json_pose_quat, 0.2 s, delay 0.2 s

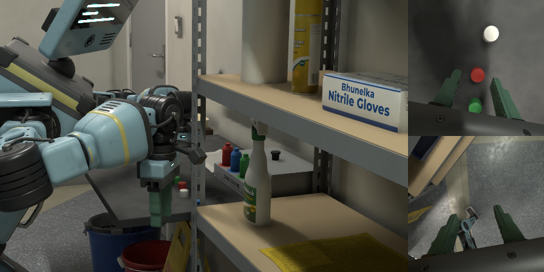R 342 -428 135, 1 -1 -100, -42 -91 0, 55. L 480 170 48, 0 -23 -97, -100 0 0, 47. Base. Camera 197 -1641 576, 18 96 -22, 98 -19 1
{"right": {"position": [0.342, -0.428, 0.135], "rotation": [0.002, 0.976, -0.216, 0.004], "gripper": 0.055}, "left": {"position": [0.480, 0.170, 0.048], "rotation": [0.079, 0.703, -0.702, 0.081], "gripper": 0.047}, "base": [0.000, 0.000, 0.000]}

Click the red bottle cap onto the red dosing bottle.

{"left": {"position": [0.478, 0.169, 0.044], "rotation": [0.080, 0.703, -0.702, 0.082], "gripper": 0.044}}
